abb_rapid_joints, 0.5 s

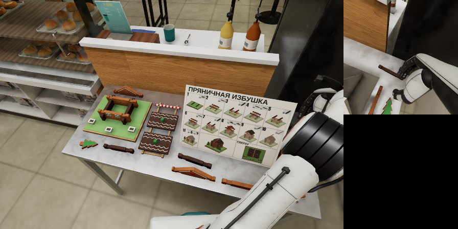R joints 52 40 69 -5 72 -48, 521 -474 122, -27 30 -92, 84 -39 -38, 49, tips 21 32 177, 33 101 178, 8 103 178, -14 57 93, -30 55 85. Torso joints 528. Base. Camera 60 41 837, 60 6 -80, -2 -100 -9
MoveAbsJ [51.7,39.7,69.3,-4.9,72.1,-48.4], vmax, fine, tool0;
g_MoveTo 48.7;
Set_thumb [21.4,31.7,176.5];
Set_index [33.5,100.6,178.1];
Set_middle [8.4,102.7,177.9];
Set_ring [-13.8,56.9,93.4];
Set_little [-30.3,55.4,84.8];
Set_torso [528.2];
Set_base [0.0,0.0,0.0];

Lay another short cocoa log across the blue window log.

MoveAbsJ [53.5,36.6,77.8,10.1,60.6,-53.4], vmax, fine, tool0;
g_MoveTo 27.0;
Set_thumb [21.4,42.6,176.6];
Set_index [33.5,90.0,178.2];
Set_middle [8.7,89.9,178.0];
Set_little [-29.4,54.8,84.1];
Set_base [0.1,-0.1,0.0];
